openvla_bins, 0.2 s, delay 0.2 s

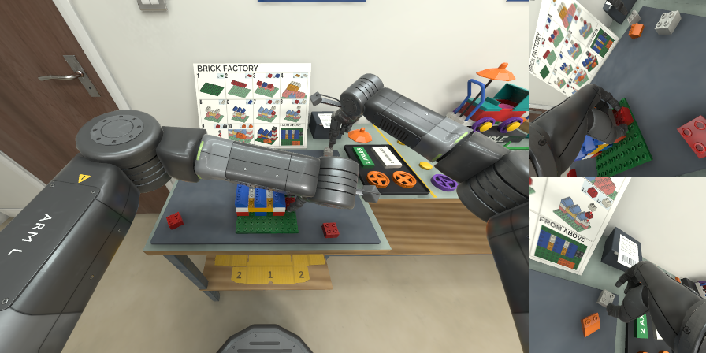R 238 -131 630, -1 70 72, 25 -69 67, 24, tips 15 20 124, 15 74 126, 7 44 74, -10 40 66, -21 39 60. L 68 69 485, -26 67 69, 1 72 -69, 14, tips 16 -27 124, 19 -67 125, 7 -45 62, -10 -43 56, -22 -42 51. Base. Head 0 34. Camera 435, 0 -70 -72

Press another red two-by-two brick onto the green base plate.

128 128 128 128 128 128 63 128 128 128 128 128 128 128 128 128 128 128 128 128 128 128 128 128 128 128 128 128 1 128 128 128 128 128 128 128 128 128 128 128 128 128 128 128 128 128 128 128 128
